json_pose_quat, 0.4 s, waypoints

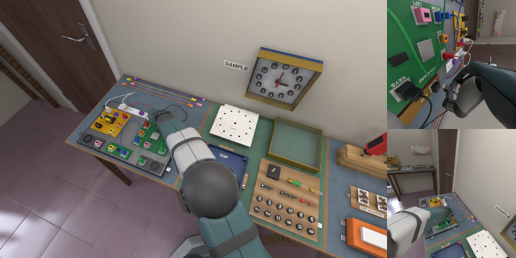R -67 763 45, 43 55 -72, -82 56 -6, 3, tips 18 34 107, 18 59 108, 6 46 62. Base. Head 77 58. Camera -45 240 742, 11 51 -85, 98 -22 0
{"arm": {"position": [-0.067, 0.763, 0.045], "rotation": [0.344, -0.443, 0.815, 0.148], "gripper": 0.003, "thumb": [0.018, 0.034, 0.107], "index": [0.018, 0.059, 0.108], "middle": [0.006, 0.046, 0.062]}, "base": [0.000, 0.000, 0.000], "head": [1.350, 1.019]}

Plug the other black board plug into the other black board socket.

{"arm": {"position": [-0.075, 0.765, 0.037], "rotation": [0.348, -0.439, 0.811, 0.167], "gripper": 0.000, "thumb": [0.018, 0.040, 0.104], "index": [0.020, 0.052, 0.104]}, "head": [1.348, 1.019]}
